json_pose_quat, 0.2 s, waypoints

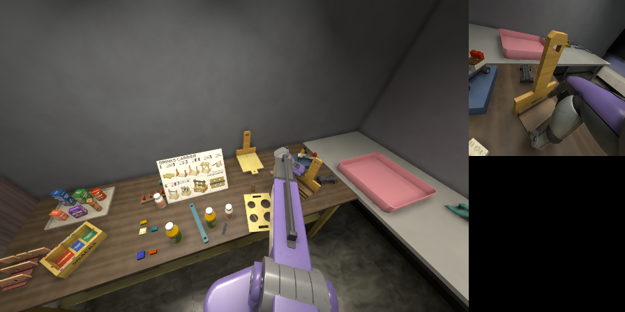R 553 -457 130, 22 -27 -94, -72 -70 3, 47, tips 15 2 122, 15 92 122, 6 36 87, -8 31 79, -18 32 71. Base. Camera 35 144 897, 70 -23 -67, -31 -95 0
{"arm": {"position": [0.553, -0.457, 0.130], "rotation": [0.082, 0.908, -0.381, 0.154], "gripper": 0.047, "thumb": [0.015, 0.002, 0.122], "index": [0.015, 0.092, 0.122], "middle": [0.006, 0.036, 0.087], "ring": [-0.008, 0.031, 0.079], "little": [-0.018, 0.032, 0.071]}, "base": [0.000, 0.000, 0.000]}

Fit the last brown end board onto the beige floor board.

{"arm": {"position": [0.532, -0.485, 0.139], "rotation": [0.159, 0.831, -0.481, 0.230], "index": [0.016, 0.093, 0.122], "ring": [-0.008, 0.032, 0.077], "little": [-0.017, 0.032, 0.071]}, "base": [0.000, 0.001, 0.000]}
